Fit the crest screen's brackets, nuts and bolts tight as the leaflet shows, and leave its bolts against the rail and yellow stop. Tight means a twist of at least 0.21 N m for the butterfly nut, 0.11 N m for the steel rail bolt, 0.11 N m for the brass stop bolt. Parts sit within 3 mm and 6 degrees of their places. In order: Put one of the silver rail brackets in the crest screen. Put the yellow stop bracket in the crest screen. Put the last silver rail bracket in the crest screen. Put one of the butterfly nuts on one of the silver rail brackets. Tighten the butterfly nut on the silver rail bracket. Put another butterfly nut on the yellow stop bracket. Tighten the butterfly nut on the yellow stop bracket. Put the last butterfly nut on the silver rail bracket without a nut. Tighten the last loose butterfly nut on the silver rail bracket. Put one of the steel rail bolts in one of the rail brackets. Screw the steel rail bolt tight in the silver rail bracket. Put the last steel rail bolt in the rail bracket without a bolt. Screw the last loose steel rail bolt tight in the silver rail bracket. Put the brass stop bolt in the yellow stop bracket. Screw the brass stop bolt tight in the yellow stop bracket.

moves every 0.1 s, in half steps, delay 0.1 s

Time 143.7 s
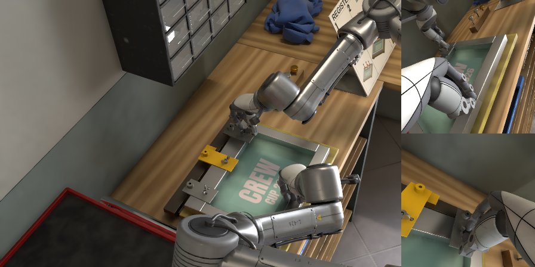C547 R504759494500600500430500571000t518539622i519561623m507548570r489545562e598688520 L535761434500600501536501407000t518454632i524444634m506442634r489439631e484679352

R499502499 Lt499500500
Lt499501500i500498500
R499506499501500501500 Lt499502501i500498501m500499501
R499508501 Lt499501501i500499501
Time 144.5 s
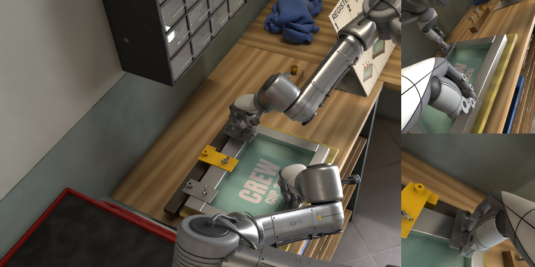C547 R504760494499600500430499571000t518539622i519561623m507548570r489545562e598689520 L535761434500600501536501407000t518454632i524443634m506442634r489439631e484679352

Li500499501
Lt499499500
Lt500495499i500502500m500501500
Lt500492498i500503499
Lt500494498i500502499
R501508499 Lt500497499i500501500m500499500
R501504499 Lt499499500i499500500
R501498499 Lt499501501i500499501m500498501
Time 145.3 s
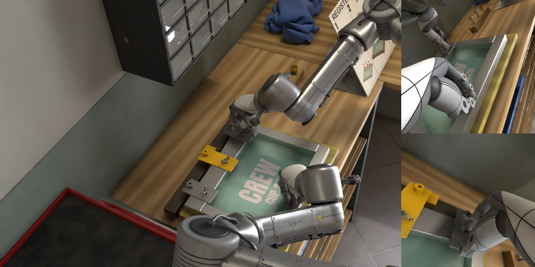C547 R504760494499600500430499571000t518539622i519561623m507548570r489545562e598689520 L535761434500600501536501407000t518454632i524443634m506442634r489439631e484679352

R501494499
hold
Lt499502501
R500496497 Lt499503501i500498501
Lt499504501m500498501
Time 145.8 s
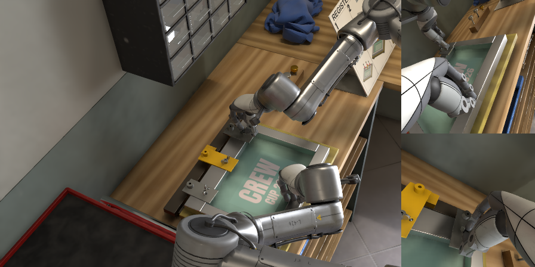C547 R504760494500600500430500571000t518539622i519561623m507548570r489545562e598688520 L535761434500600501536501407000t518454633i524443634m506442634r489439631e484679352

Rt500503499r500501500 Li501497501
R501500499t500502500i500496499m500500501r500500501 Lt499505501
R501500499499500499500m500500502r500500502 Lt499504501
R501502499m500500503r500499502 Lt499501501i500498501m500499501
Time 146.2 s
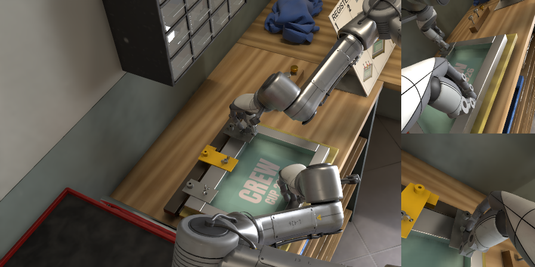C547 R504759494499600500430500571000t518539622i519561624m507548570r489546563e598688520 L535761434500600501536501407000t518454632i524444634m506442634r489439631e484679352

R500502497 Lt500497499i500501500m500500501
R500502497 Lt500493498i499502499m500501500
R500502497r500500501 Lt500494498i500502499
R500504497t500502499i501496498 Lt500496499i500501500
Ri501495498 Lt500496499m500499500
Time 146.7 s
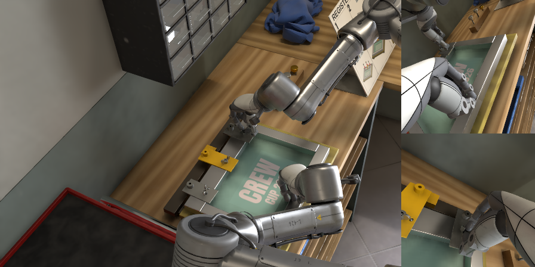C547 R504760494500600500430500571000t518540623i519561624m507548573r489545565e598688520 L535761434500600501536501407000t518454632i524443634m506443634r489439631e484679352

Rt500503499r500500499 Lt500497499
R501504496t500504499i501494498m500500499 Lt500498499i500501500
Ri501494497m500500498r500501498 Lt500498499
Rr500501498 Lt500497499
R503504497m500500498 Lt500494499i500501500
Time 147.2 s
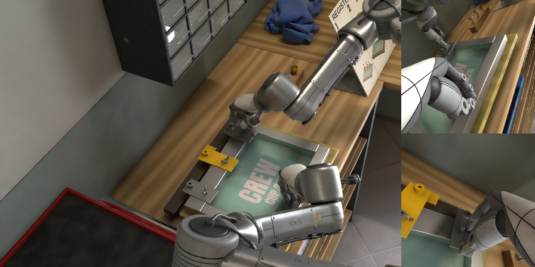C547 R504760494500600500430500571000t518540622i519561623m507548571r489546563e598688520 L535761434500600501536501407000t518454632i524444634m506442634r489439631e484679352

Lt500491497i499503499m500501500
R503506497 Lt500491497
R501506499 Lt500493498
Lt500495498i500502499
Lt500497499i500501500m500499500
R501506499 Lt499499500i500500501m500499501
R501508499 Lt499498500
R501510499 Lt500497499i500501500
R503510497 Lt499499500i500499500
Lt499500500m500498500
Lt499502501i500498501m500498501
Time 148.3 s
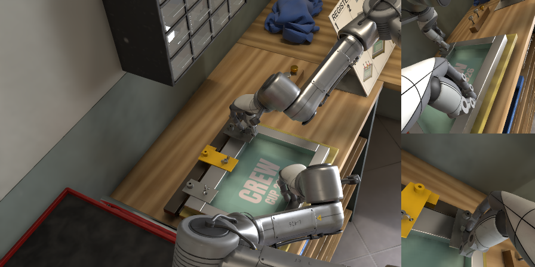C547 R504760494499600500430500571000t518539622i519561623m507548570r489546562e598689520 L535761434500600501536501407000t518454632i524443634m506442634r489439631e484679352

hold
Lt499499500i500500501
Lt499500500
R503506497 Lt499501500i500499500
R503502497 Lt499502501i500498501
R503496497 Li501497501
R503492497 Lt499499500i500499500
Lt500498500m500499500
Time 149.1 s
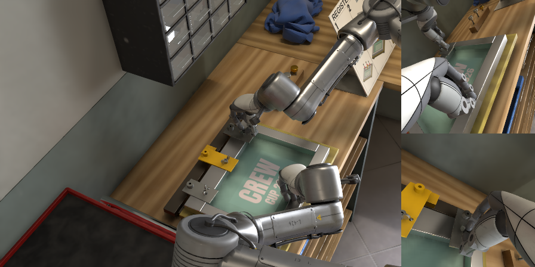C547 R504760494500600499430500571000t518540623i519562624m507548570r489546562e598689520 L535761434500600501536501407000t518454632i524444634m506442634r489439631e484679352

Rt499503498 Lt499500500
Rt499502499 Lt499498499i500501500
Rt499502499 Lt500496499i500502500m500501500
Rt499502499 Lt500493498i499504499
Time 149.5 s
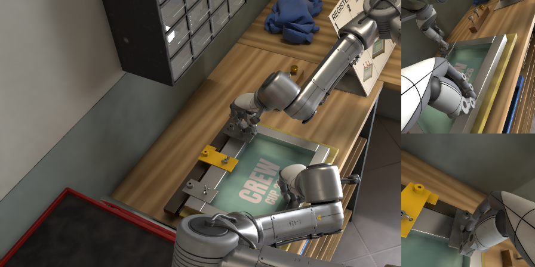C547 R504759494500600499430500571000t518540622i519561624m507548570r489546562e599688520 L535761434500600501536501407000t518454632i524443634m506442634r489439631e484679352

R498500496501500499500t499503499 Lt500490497i499505499m500502500
R498502496t499503499 Lt500492497i499504499
R498504496t499503499 Lt500495498i500502499m501500500
R498504496t499503499 Lt500498499i500501500m500498500
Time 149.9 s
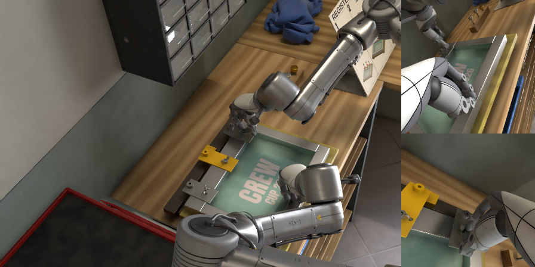C547 R504760494501600500430500571000t518540622i519561624m507548570r489546562e598688520 L535761434500600501536501407000t518454632i524444634m506443634r489439631e484679352

R498504496t499503499 Lt499500500i500499500m500498501
Rt499503499 Lm500498501
R498504496 Lt500497499i500501500
R498506496 Lt500494499i500502500m500501500
Rt499503499 Lt500492498i499504499
Rt499503499 Lt500492498
R500506494500500500500t499504499 Lt500496498i500502499
Rt499504499 Lt499499499i500501500m500499500
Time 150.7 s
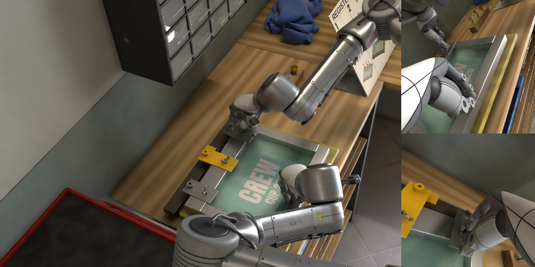C547 R504760494500600500430500571000t518539622i519561623m507548570r489546562e598689520 L535761434500600501536501407000t518453632i524443634m506443634r489439631e484679352

Rt499504499 Lt499501500i500499500
R503506494t499504499 Lm500498501
R501506496t499504499 Lt500497499i500501500m500499500
Rt499503499 Lt500492498i499504499m500501500
Rt499503499 Lt501489496i499506498m500502499
R500506497t499503499 Lt501488496
R498508496t499503499 Lt500491497i499505499m500501500
Rt499504499 Lt500493498i500503499m500499501
R500510494t499504499 Lt500496499i500502500
R501512496t499504499 Lt499498500i500501500m500498501
Rt499504499 Lt499501500i500499500
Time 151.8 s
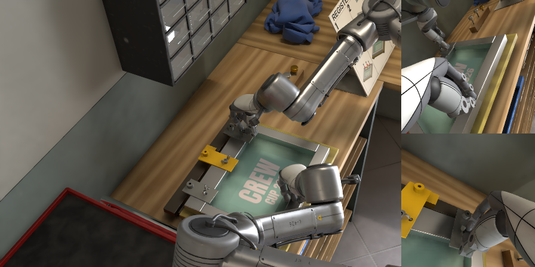C547 R504760494500600500430500571000t518539622i519561623m507548570r489546562e598689520 L535761434500600501536501407000t518453632i524443634m506443634r489439631e484679352

Rt499504499 Lt499502501i500498501m500498501
Rt499504499 Lt499503501m500498501
Rt499504499 Lt499502501i500499501
Rt499504499
R500508494t499504499
R500502494t499504499 Lt499503501i500498501
R501498493t499504499
R503494494t499504499e497488497 Lt499504501
R501494496t499504499e497488500 Lt499502501
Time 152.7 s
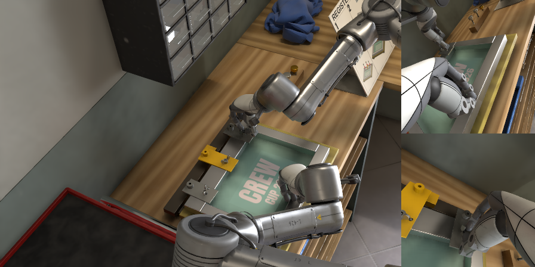C547 R504760494500600500430500571000t518540622i519561623m507548570r489546562e598688520 L535761434500600501536501407000t518454632i524444634m506443634r489439631e484679352

Rt499503499e497496500 Lt499501501i500498501
Rt499503499 Lt500498500i500499500m500499500
Rt499503499 Lt499499500
Rt499503499 Lt499501501m500499501
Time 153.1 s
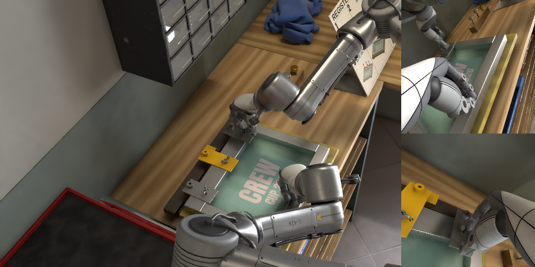C547 R504759494501600500430500571000t518540622i519562624m507548570r489546562e598687520 L535761434500600501536501407000t518453632i524443634m506442634r489439631e484679352

Rt499503499 Lt499500500
R498500496t499503499 Lt500498499i500502500
R498502496t499503499 Lt499498499
R498502496501500501500t499503499 Lt500498499i500501500
Rt499503499 Lt500497499i500501500m500499500
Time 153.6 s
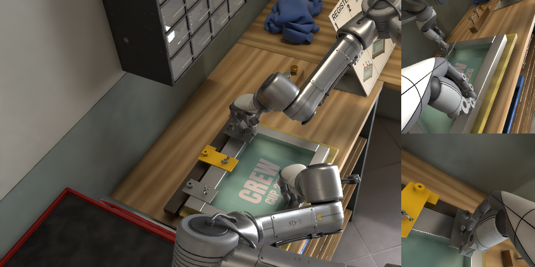C547 R504760494500600500430500571000t518540622i519561624m507548570r489546562e598688519 L535761434500600501536501407000t518454632i524444634m506443634r489439631e484679352

Rt499503499 Lt500497499
Rt499503499 Lt500495499i500502500
Rt499503499 Lt500493498i500503499m500501500
Rt499502499i501495497 Lt500492498
Rt500501500i501498499 Lt500493498m500501500
Rt500499500i500501500 Lt500496499i499502500
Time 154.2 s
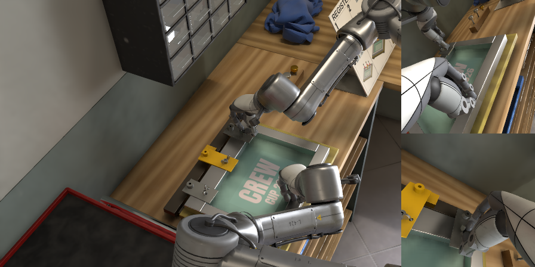C547 R504760494500600501430499571000t518540622i519561623m507548570r489546562e598688519 L535761434500600501536501407000t518453632i525443634m506443634r489439631e484679352

R500496494 Lt499498499i499501500m500499500
R500490497t500498500 Lt499501501i500500501m500498501
R501482499i500501500 Lt499502501i500498501
R501474499500498500500t500497500i500503500m500500501r500500501 Lt499502501
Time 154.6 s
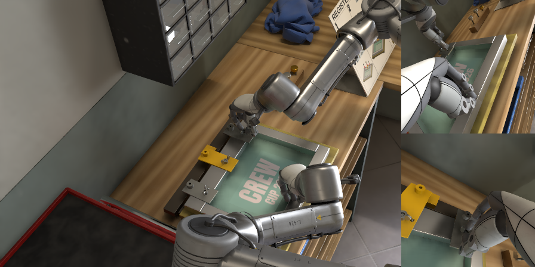C547 R504758494500600501430500571001t518538622i519563624m507548570r489546562e598687520 L535761434500600501536501407000t518454633i524444634m506442634r489439631e484679352

R508472497500492500500t499494500i499506500m500499505r500498504 Lt499503501m500498501
R518476492500484500500t499491500i499509500m500500507r500498506 Lt499504501i500497501
R532484488500476500500t498489500i498510500m500500507r500498506
R539490486500468500500t498489500i498511500m500500505r500499505
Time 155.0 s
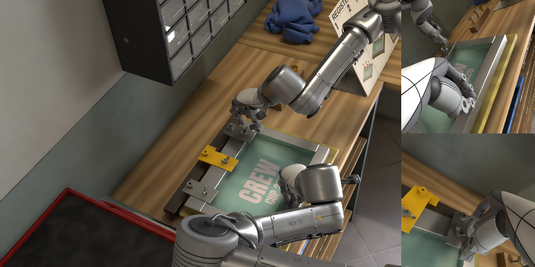C547 R508753492500600501422499563014t516530622i518572624m507547576r489544568e604684521 L535761434500600501536501407000t518454632i524444634m506442634r489439631e484679352

R535494488500472500500t498489500i498511500m500500503r500500503 Lt499502501i500498501
R524496492499480499500t498489504i499511504 Lt500498499i500501500m500499500
R511498494499488499500t497488507i499511507m500500501 Lt500497499
Rt497485510i501508509 Lt500497499
